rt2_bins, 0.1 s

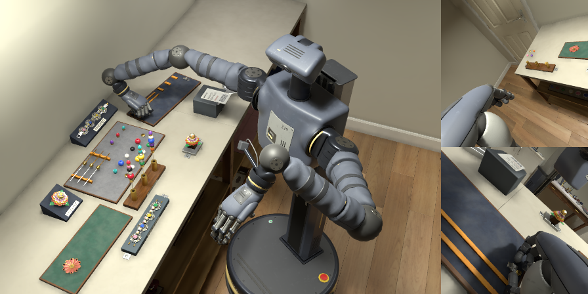R 353 -622 10, -2 3 -100, -61 79 4, 9, tips 17 30 106, 17 65 108, 6 43 74, -10 40 66, -21 40 59. L 531 300 374, 0 0 -100, -100 0 0, 96, tips 15 12 123, 21 -106 124, 4 -106 125, -13 -107 122, -28 -104 102. Base. Camera 1019 937 1420, -41 -59 -69, -83 56 1

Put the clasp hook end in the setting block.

0 128 128 128 128 128 128 242 128 132 128 128 126 128 128 128 128 128 128 128 128 128 128 128 128 128 128 128 128 0 128 128 128 128 128 128 128 128 128 128 128 128 128 128 128 128 128 128
